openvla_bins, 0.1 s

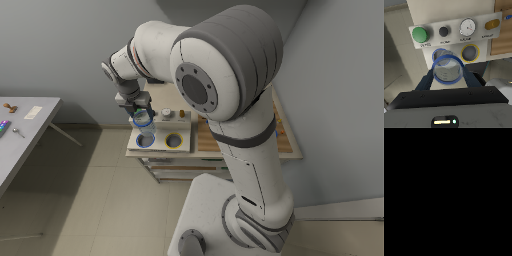R -210 -52 609, 1 55 84, 100 7 -6, 70. Base. Head 20 57. Camera 717, 0 -54 -84

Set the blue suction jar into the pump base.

122 135 136 128 128 128 140 128 128 128 128 128
